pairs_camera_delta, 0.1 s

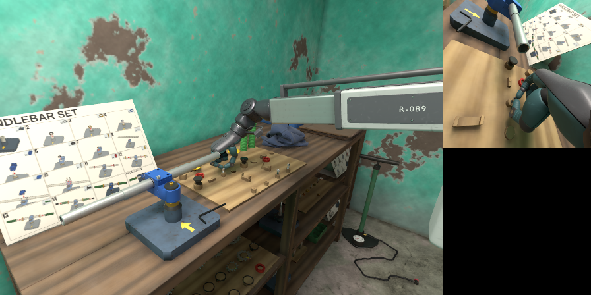R 4 78 917, -1 93 36, -95 10 -29, 0, tips 18 38 104, 20 55 103, 6 33 78, -8 29 71, -16 31 62. Base. Camera 433, 2 -93 -36

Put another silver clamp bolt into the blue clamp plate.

position x=+0 y=-7 z=-3 thumb thumb_x=+1 thumb_y=+5 thumb_z=-2 index index_x=+0 index_y=-5 index_z=-3 middle middle_x=+0 middle_y=-1 middle_z=-4 ring ring_x=+0 ring_y=-1 ring_z=-4 little little_x=+0 little_y=-1 little_z=-3 | base forward=+0 left=+0 turn_left=+0.0
